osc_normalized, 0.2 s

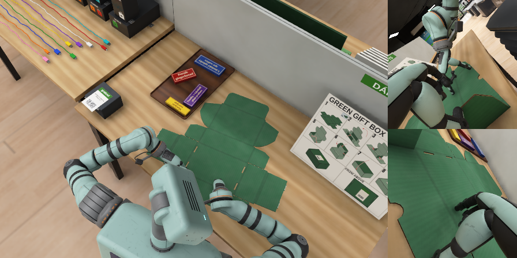R 384 -17 10, 0 0 -100, 91 41 0, 63, tips 11 -12 103, 12 90 103, 5 37 62. L 368 140 76, 2 -33 -94, -3 94 -33, 25, tips 12 -15 89, 13 -70 91, 5 -37 62. Base. Camera -116 -202 1356, 45 26 -85, 48 -88 -1

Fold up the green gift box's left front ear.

[0.002, -0.002, -0.001, 0.000, 0.000, 0.000, -0.19, 0.006, 0.004, 0.001, 0.000, 0.000, 0.000, 0.000, 0.000, 0.000, 0.009, -0.163, -0.039, 0.000, 0.000, 0.000, 0.34, 0.000, 0.000, 0.000, 0.000, 0.000, 0.000, 0.000, 0.000, 0.000, 0.000, 0.000, 0.000]
